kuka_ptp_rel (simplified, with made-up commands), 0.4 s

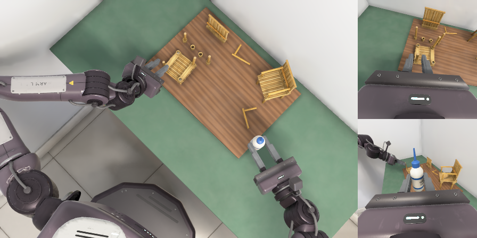R joints -6 61 10 126 -40 19 -117, 483 -153 205, 49 85 -18, 87 -50 0, 31. L joints 81 69 -93 126 -38 -44 -58, 550 206 86, 78 -8 -62, -7 -100 5, 22. Torso joints 626. Base. Camera 234 -62 1330, 17 10 -98, 55 -84 0

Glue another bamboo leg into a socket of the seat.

R: PTP_REL {A1 0.32, A2 0.04, A3 -0.35, A4 -0.19, A5 0.02, A6 0.00, A7 -0.01}
R: GRIP(26.9)
L: PTP_REL {A1 3.24, A2 3.99, A3 3.33, A4 1.18, A5 -4.01, A6 8.82, A7 -3.47}
